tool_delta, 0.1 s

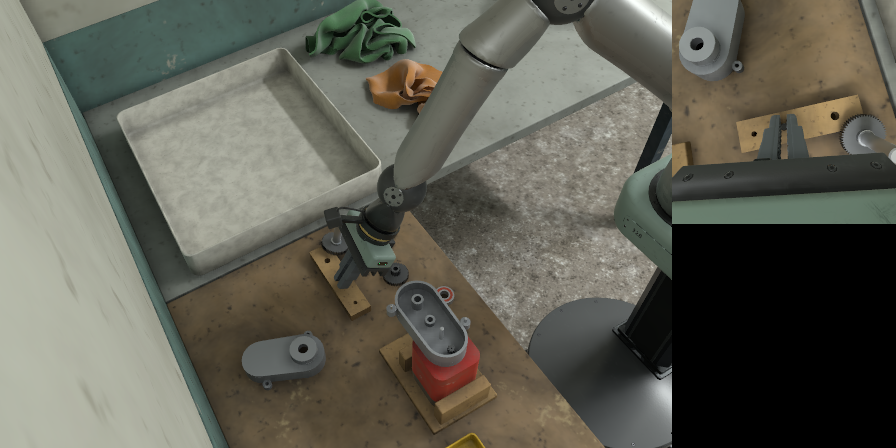R -69 944 609, -48 86 -17, -35 0 94, 7. Camera 987, -7 79 61, 100 9 0

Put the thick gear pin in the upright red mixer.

R503500496500500500494
